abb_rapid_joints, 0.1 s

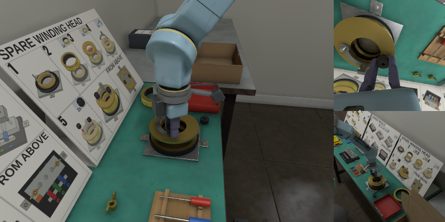R joints 60 36 32 118 -43 41 -46, 418 -261 856, 0 0 -100, -50 87 0, 24. Torso joints 473. Camera 370 122 1171, 13 -82 -56, -99 -16 -1
MoveAbsJ [60.2,35.7,32.0,118.0,-43.4,40.9,-45.7], vmax, fine, tool0;
g_MoveTo 23.9;
Set_torso [473.2];

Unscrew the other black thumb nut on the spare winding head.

MoveAbsJ [65.6,37.5,38.6,117.9,-49.7,44.3,-70.1], vmax, fine, tool0;
g_MoveTo 0.1;
